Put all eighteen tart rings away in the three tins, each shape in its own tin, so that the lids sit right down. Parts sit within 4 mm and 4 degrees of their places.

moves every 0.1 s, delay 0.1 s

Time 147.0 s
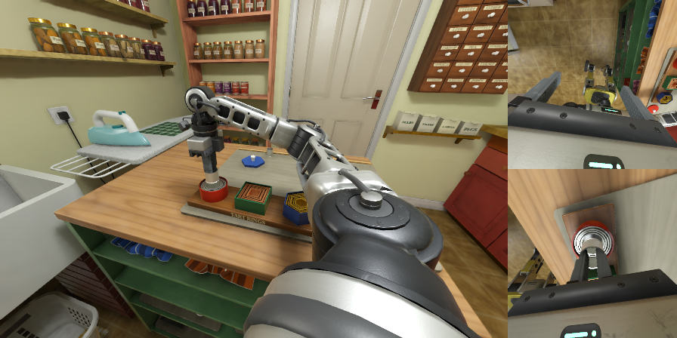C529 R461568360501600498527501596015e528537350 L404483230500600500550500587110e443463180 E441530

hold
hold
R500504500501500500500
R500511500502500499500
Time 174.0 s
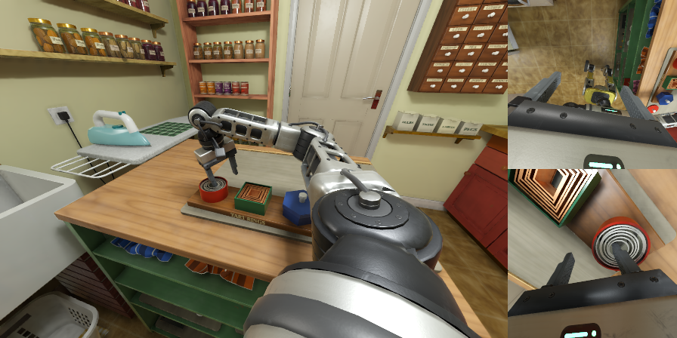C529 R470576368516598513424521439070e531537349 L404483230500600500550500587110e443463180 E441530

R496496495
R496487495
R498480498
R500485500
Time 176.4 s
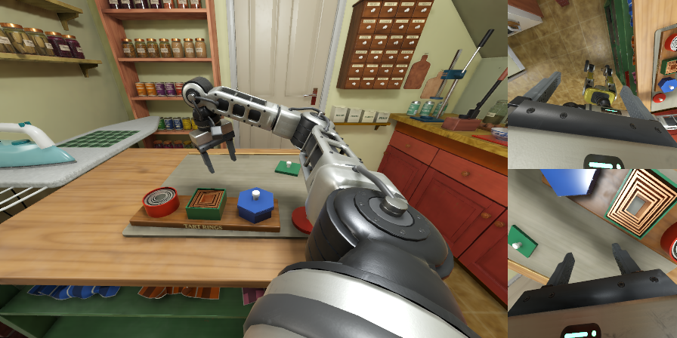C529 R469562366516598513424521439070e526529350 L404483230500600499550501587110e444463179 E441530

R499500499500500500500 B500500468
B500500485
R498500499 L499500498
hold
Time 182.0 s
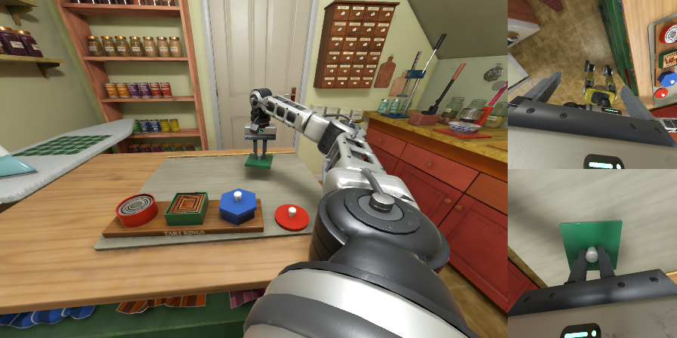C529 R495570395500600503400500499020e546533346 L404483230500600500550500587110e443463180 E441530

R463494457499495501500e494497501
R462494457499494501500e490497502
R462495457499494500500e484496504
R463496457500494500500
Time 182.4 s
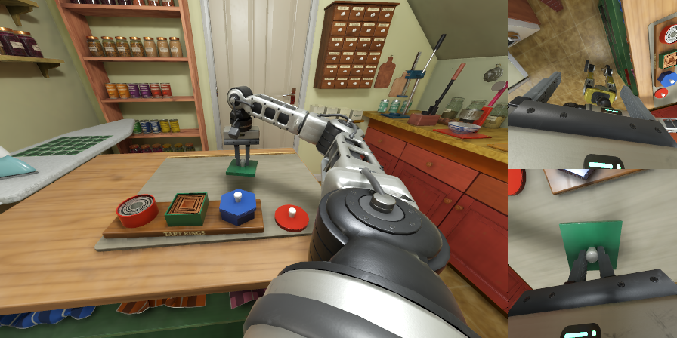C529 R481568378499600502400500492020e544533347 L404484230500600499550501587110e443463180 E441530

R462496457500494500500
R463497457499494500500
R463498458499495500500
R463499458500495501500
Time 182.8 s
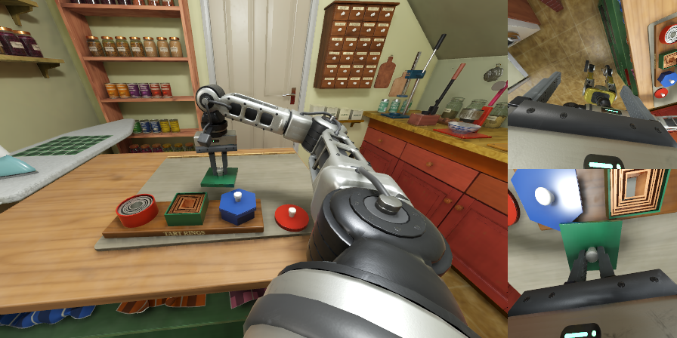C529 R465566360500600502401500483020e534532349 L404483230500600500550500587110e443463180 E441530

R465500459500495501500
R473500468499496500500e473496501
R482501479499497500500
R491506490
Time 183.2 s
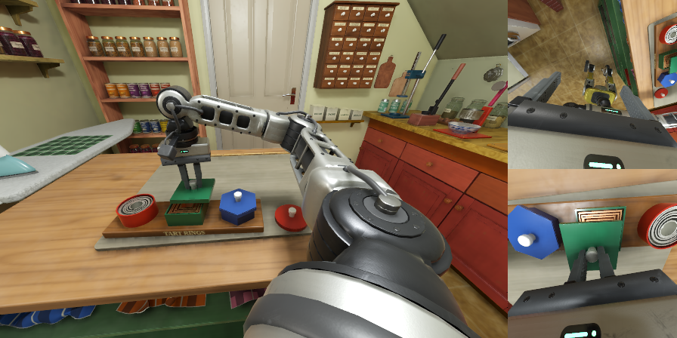C529 R452566343500600502403500476020e521531350 L404483230500600500550500587110e443463180 E441530

R498512497
R501509501
hold
R500500500
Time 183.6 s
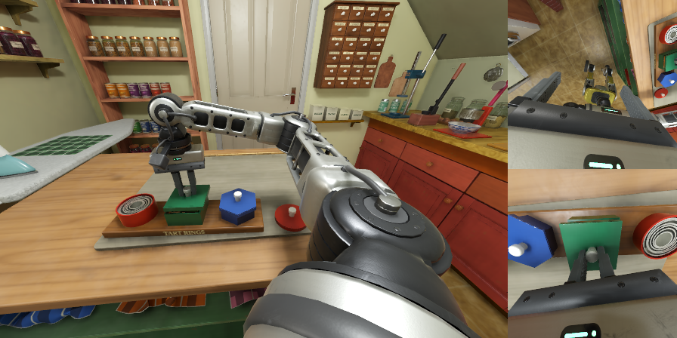C529 R449570340499600502403500475020e519531350 L404483230500600500550500587110e443463180 E441530

hold
hold
R498499497501500500500
R496499494
R497501495501500500500
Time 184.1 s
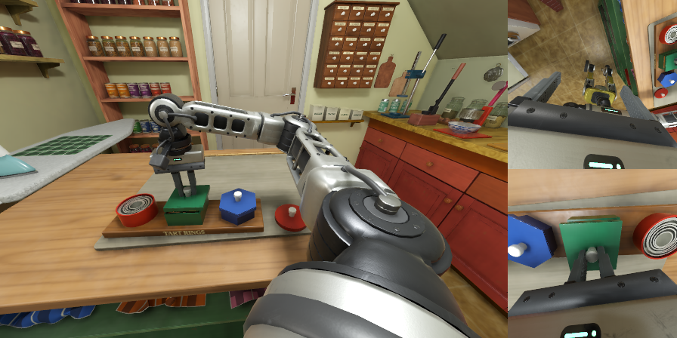C529 R449570340499600502403500475020e519531350 L404483230500600500550500587110e443463180 E441530

R499504498
R500508500
R500509500
R500507500
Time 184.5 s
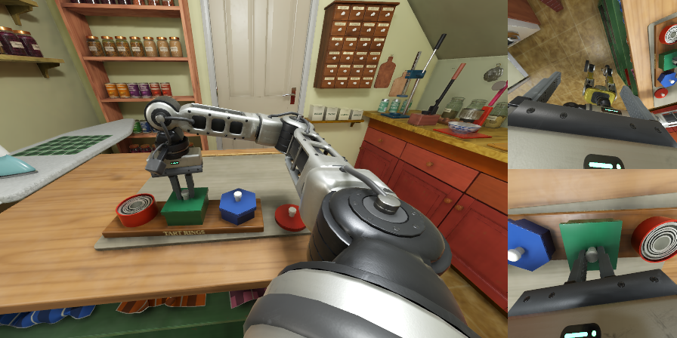C529 R448571338499600503403500475020e518532350 L404483230500600500550500587110e443463180 E441530

R500504500
hold
R500501500
hold
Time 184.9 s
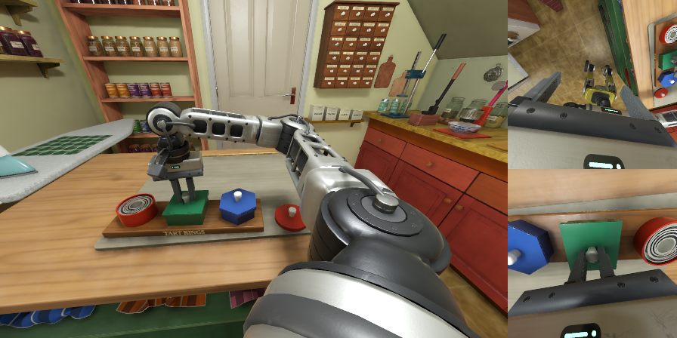C529 R448573338499600503403500475020e518532350 L404483230500600500550500587110e443463180 E441530

hold
R500501500500500500512
hold
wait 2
R500491500
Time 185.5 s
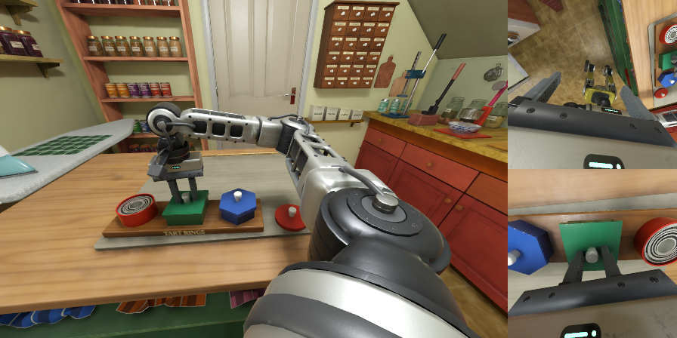C529 R448574338499600503403500475032e518533350 L404483230500600500550500587110e443463180 E441530

R500476500
R509473500500501500500
R525486500500503500500
R541497500499505500506
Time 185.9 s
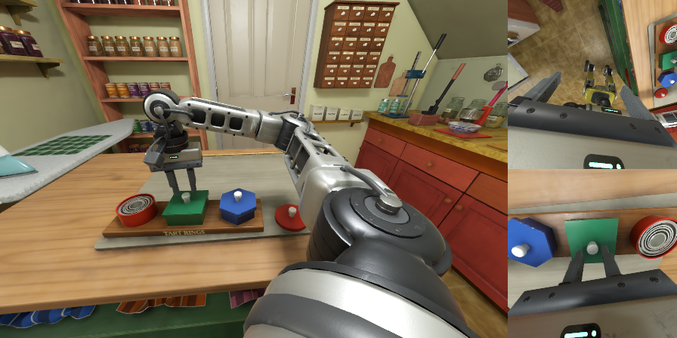C529 R450566338499600503403500476032e519530350 L404483230500600500550500587110e443463180 E441530

R551500500498507500500
R556501500498507499500
R557500500498507499500
R557500500498507499500
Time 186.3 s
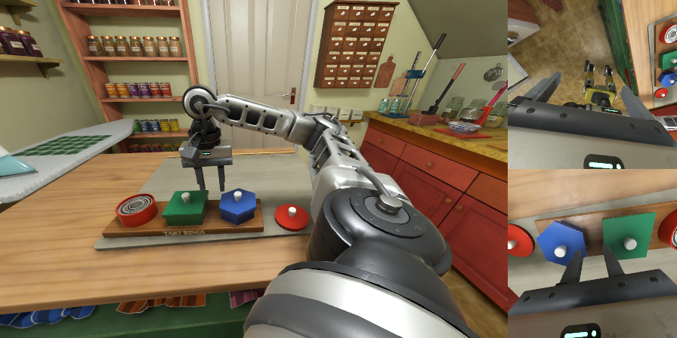C529 R470565339499600501401499484038e539532348 L404483230500600500550500587110e443463180 E441530

R557500500498507500500
R556505500498507500500
R554512500498507499500e551507463 Le500499500
R552519500498507499500
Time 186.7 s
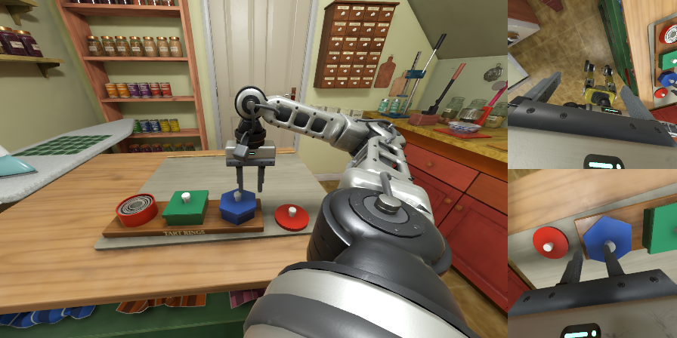C529 R495566339499600499400499495038e564533337 L404483230500600500550500587110e443463180 E441530

R551523500498507500500e545501452
R545521500498507499500e536496455
R534515500499505499500e523497466
R520509500
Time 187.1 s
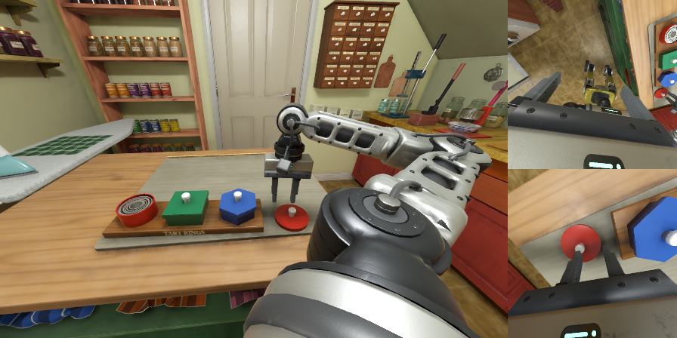C529 R516575339499600496400500506038e583534317 L404483230500600500550500587110e443463180 E441530

R508503500500501500500
hold
R500500500
hold
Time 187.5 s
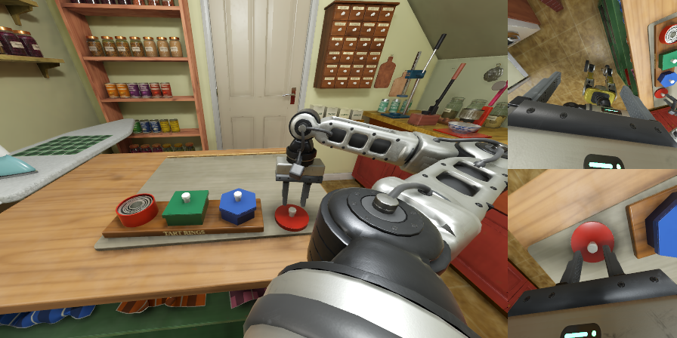C529 R522577339499600495400500508038e587534312 L404483230500600500550500587110e443463180 E441530

R500509500
R500523501
R501527500
R500519500
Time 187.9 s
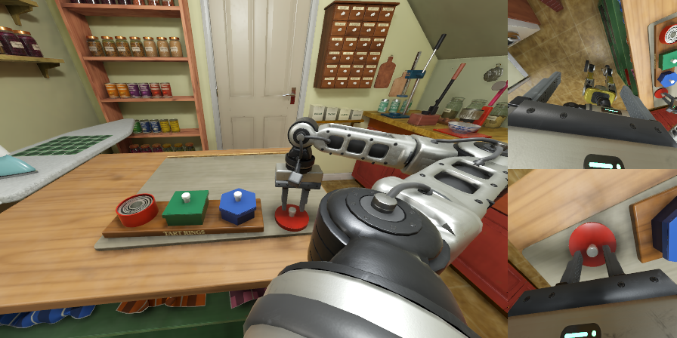C529 R522584340500600495400500508038e587533311 L404483230500600500550500587110e443463180 E441530

R500508500
R500502500
hold
R500500500500500500478
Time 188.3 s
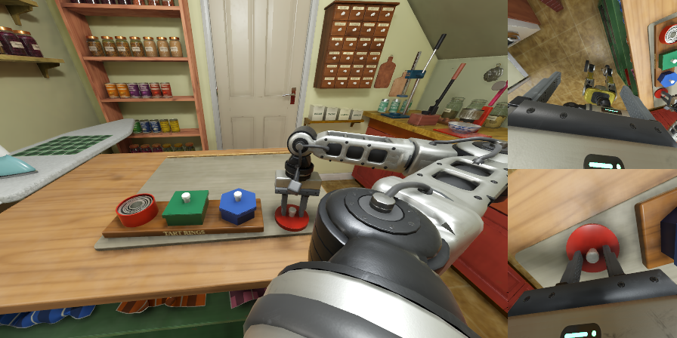C529 R522587340499600495400500508038e587533311 L404483230500600500550500587110e443463180 E441530

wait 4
R500500500500500500495
hold
hold
R500477500e499504503
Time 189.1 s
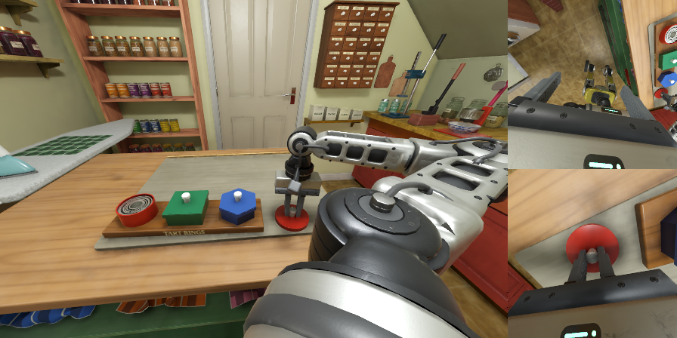C529 R522587340499600495400500508020e587533311 L404483230500600500550500587110e443463180 E441530

R498456500e497497506 Le500500499
R487459500e492488515
R475472499
R463475500
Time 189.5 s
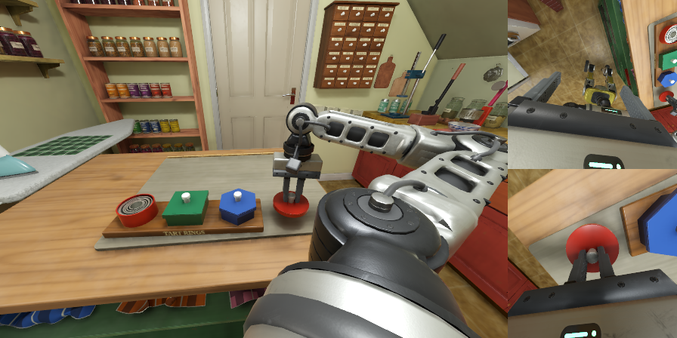C529 R516572340499600496400500508020e583531317 L404483230500600500550500587110e443463180 E441530

R456474500
R451478500
R448484500
R446492500
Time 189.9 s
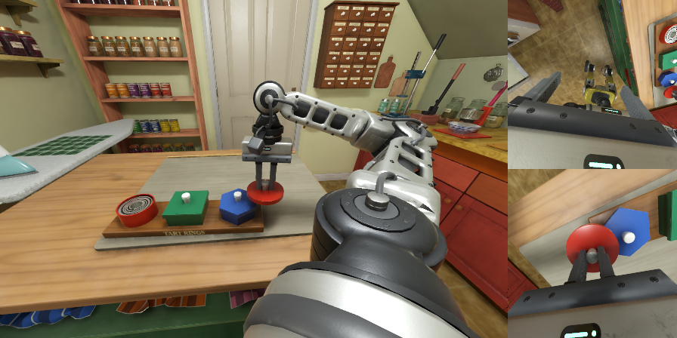C529 R499563339500600495400500508020e570531332 L404483230500600500550500587110e443463180 E441530

R445498500
R444500499
R444500499e443502520 Le500500501
R443500500
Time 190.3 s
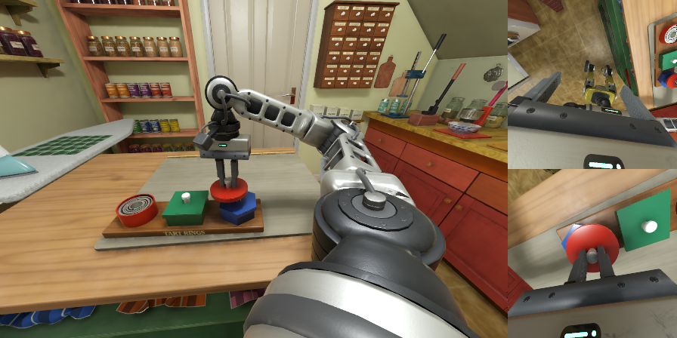C529 R472562338500600495400501508020e538533348 L404483230500600500550501587110e443463180 E441530

R443499500
R444500499e448493503
R444500500e451485499
R444500501e451482495
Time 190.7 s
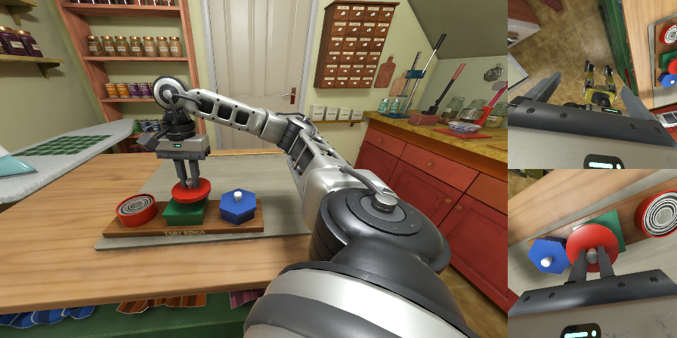C529 R450562338500600495400501508020e520532350 L404483230500600500550501587110e443463180 E441530

R444501501e450486491
R445506501
R448511501
R459511501
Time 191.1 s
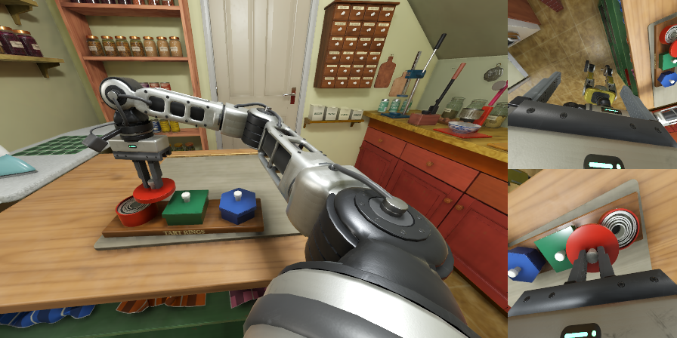C529 R426563337500600495400501508020e498526346 L404483230500600500550501587110e443463180 E441530

R473509500
R488510501
R497513501
R500509501
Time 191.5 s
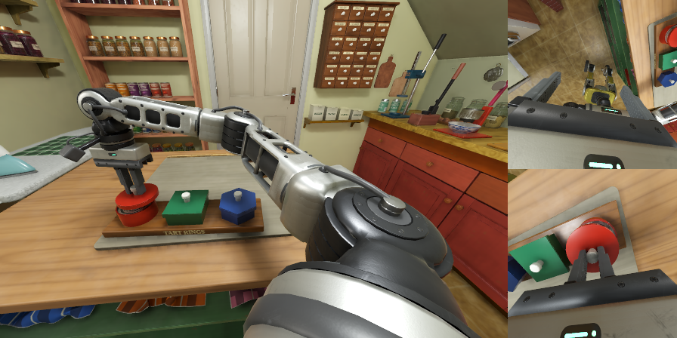C529 R416568337500600495400500508020e487527341 L404483230500600500550500587110e443463180 E441530

hold
hold
hold
R497498498
R494497495
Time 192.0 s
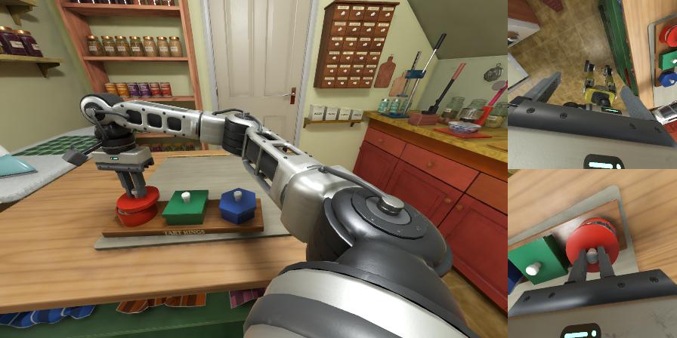C529 R416569337499600495400500508020e487528342 L404483230500600500550500587110e443463180 E441530

R493498495
R495501496
R498504499
R500506500
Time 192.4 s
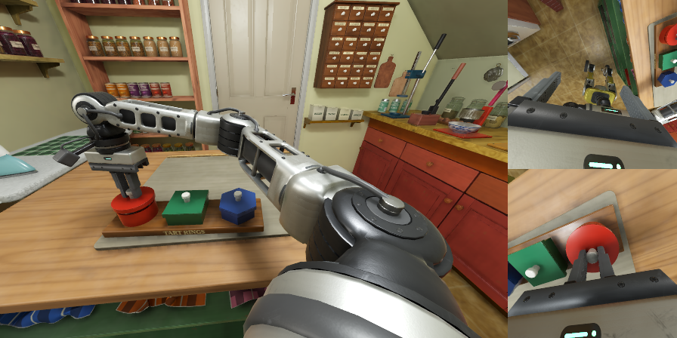C529 R414569335500600495400500508020e485528340 L404483230500600500550500587110e443463180 E441530

R500508500
R500509500
R500508500
R500509500
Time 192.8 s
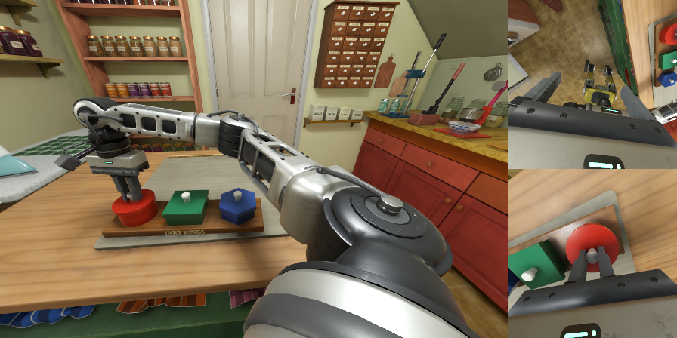C529 R414571336500600495400500508020e485529340 L404483230500600500550500587110e443463180 E441530

R500504500
hold
R500501500500500500500
hold
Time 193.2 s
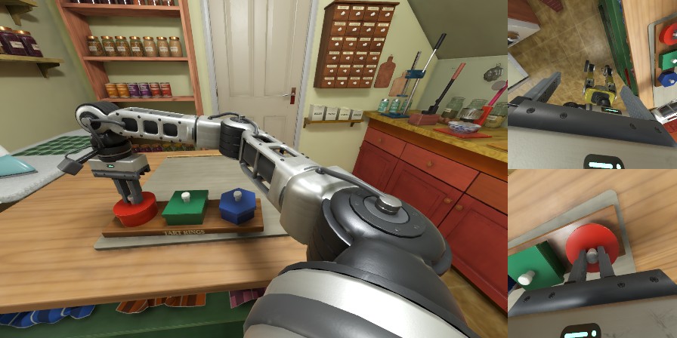C529 R414573335499600496400499508020e485530341 L404483230500600500550500587110e443463180 E441530

R500501500500500500512
hold
hold
hold
R500497500
